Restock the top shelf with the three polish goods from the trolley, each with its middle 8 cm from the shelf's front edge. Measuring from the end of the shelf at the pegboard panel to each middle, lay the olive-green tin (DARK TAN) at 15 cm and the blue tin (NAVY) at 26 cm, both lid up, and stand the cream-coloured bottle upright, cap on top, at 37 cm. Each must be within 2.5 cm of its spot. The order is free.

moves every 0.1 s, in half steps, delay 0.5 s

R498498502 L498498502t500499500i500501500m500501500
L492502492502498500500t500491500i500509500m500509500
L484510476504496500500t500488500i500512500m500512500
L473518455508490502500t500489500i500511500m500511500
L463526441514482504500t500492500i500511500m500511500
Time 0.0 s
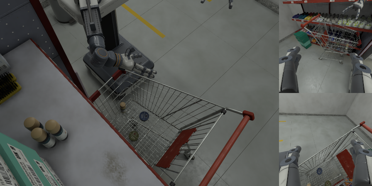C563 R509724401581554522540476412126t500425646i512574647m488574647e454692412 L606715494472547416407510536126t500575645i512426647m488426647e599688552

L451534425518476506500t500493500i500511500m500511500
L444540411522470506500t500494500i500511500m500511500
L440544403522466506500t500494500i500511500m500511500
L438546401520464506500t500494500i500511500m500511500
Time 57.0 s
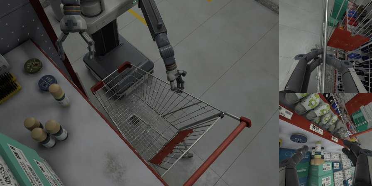C563 R441674377501571430600500502090t500446646i512553647m488553647e438646439 L557783395533578446435477427000t500499642i512491645m488498645e530732452

Lt500481487
L500496502500500500500
hold
hold
Lt500482487
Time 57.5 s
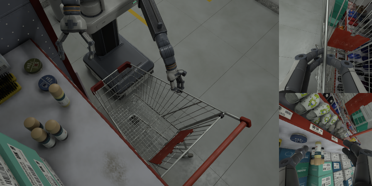C563 R441674377501571430600500502090t500446646i512553647m488553647e438646439 L557783395533578446436477427000t500499642i512492645m488498645e530732452

Lt500483488i500517492m500516492
Lt500492495i500508497m500507497
Lt500502499i500499500m500498500
Lt500503499i500498500m500496500
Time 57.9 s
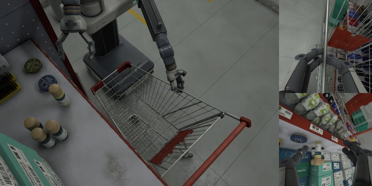C563 R441674377501571430600500502090t500446646i512553647m488553647e438646439 L557783395534578447436478427000t500499642i512493645m488498645e529732452

Lt500504499i500496500m500495500
L500498502t500505500i500495501m500494501
Lt500513501i500489501m500488502
Lt500516502i500488501m500487501
Lt500513502i500492501m500489501
L500498502t500508502i500498501
hold
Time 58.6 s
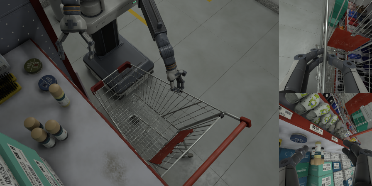C563 R441674377501571430600500502090t500446646i512553647m488553647e438646439 L557783395533578447436477427000t500503642i512490645m488494645e530732452

Lm500499500
hold
Lt500500501
Lm500501500
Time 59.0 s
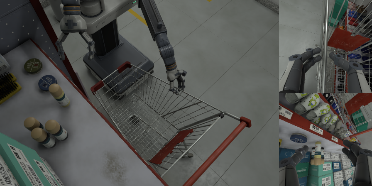C563 R441674377501571430600500502090t500446646i512553647m488553647e438646439 L557783395533578447436477427022t500519644i512479646m488481646e530732452

Lt500501501i500498500m500499500
L498490502t500510500i500490500m500490500
L496478504498502500500t500513500i500486500m500487500
L492460508
L490446516
L488436520m500497500
L488434522
L490442518
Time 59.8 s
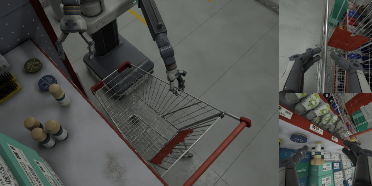C563 R441674377501571430600500502090t500446646i512553647m488553647e438646439 L557782395533578447436477427029t500523646i512478647m488478647e530731452

L492458514
L496476508
L498488504
hold
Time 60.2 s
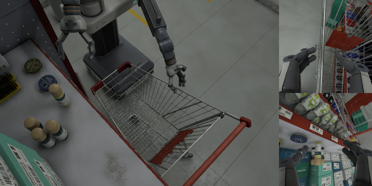C563 R441674377501571430600500502090t500446646i512553647m488553647e438646439 L555773398533577446435477428050t500534646i512467647m488467647e528723455

hold
hold
hold
hold
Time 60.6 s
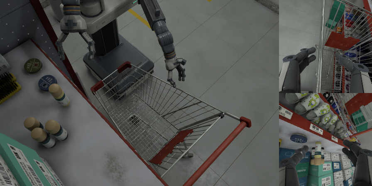C563 R441674377501571430600500502090t500446646i512553647m488553647e438646439 L554764400533577446435477428051t500534646i512466647m488467647e526716458

hold
hold
hold
hold
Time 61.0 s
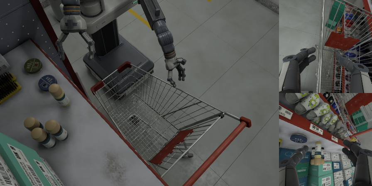C563 R441674377501571430600500502090t500446646i512553647m488553647e438646439 L554764400533577446435477428051t500534646i512466647m488467647e526716458

hold
hold
hold
hold
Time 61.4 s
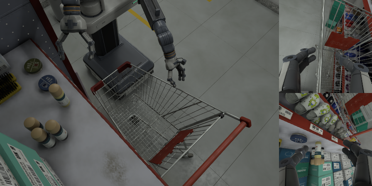C563 R441674377501571430600500502090t500446646i512553647m488553647e438646439 L554764400533577446435477428051t500534646i512466647m488467647e526716458

done
